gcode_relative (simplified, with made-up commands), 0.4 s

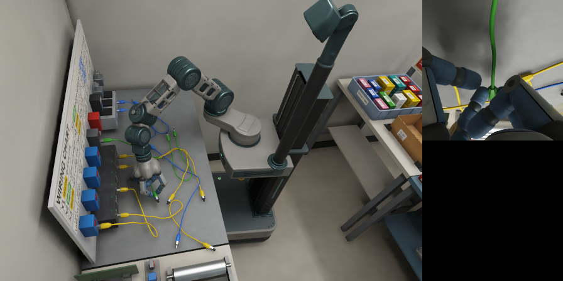R 484 247 871, -16 37 -92, -89 34 29, 33, tips 0 -31 128, -24 0 98, 0 21 154, -21 0 154. Base. Camera 414 835 1916, -15 -62 -77, -99 12 10

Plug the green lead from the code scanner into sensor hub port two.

G91 G1 X4.7 Y0.4 Z14.2 A-4.4 B-0.2 C-14.3 S18.1
